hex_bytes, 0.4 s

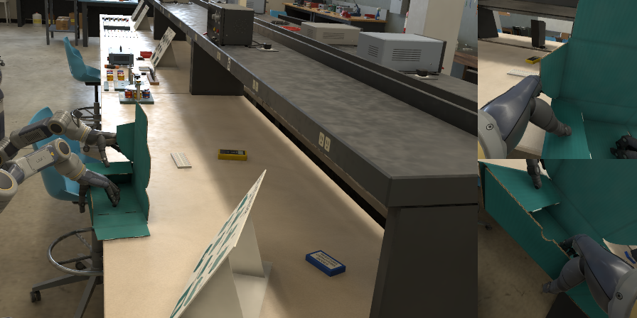R -396 733 1559, 7 100 4, 82 -8 57, 87, tips 15 -3 125, 20 101 126, 3 98 122, -12 90 122, -28 91 109. L -365 643 1753, 59 67 -45, -72 20 -66, 92, tips 14 5 124, 21 -100 126, 4 -104 125, -12 -104 122, -27 -99 105. Base. Camera 1623, 2 33 94, 100 -7 0

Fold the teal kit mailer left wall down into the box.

80080080080080080040880080080080080080080080080080080080080080080077B8727FD8BA6AD65827580C7EC7F88007CC7EE80184680080183E80180385281D800800800
